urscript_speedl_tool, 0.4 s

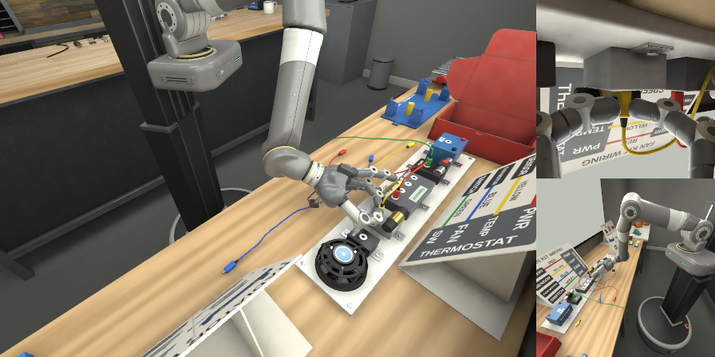R 251 476 402, 87 41 -28, 33 -4 94, 6, tips 0 -17 157, 30 95 176, 0 13 160, -30 94 176. Base. Camera 1356, -4 67 74, 100 5 0

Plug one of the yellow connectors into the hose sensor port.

speedl(in_tool([0.008, -0.002, 0.003, 0.00, 0.00, 0.00]), a=5)
rq_move(255)
set_thumb([0.000, 0.000, 0.000])
set_index([0.000, 0.000, 0.000])
set_middle([0.000, 0.000, 0.000])
set_ring([0.000, 0.000, 0.000])
set_base([0.000, 0.000, 0.000])
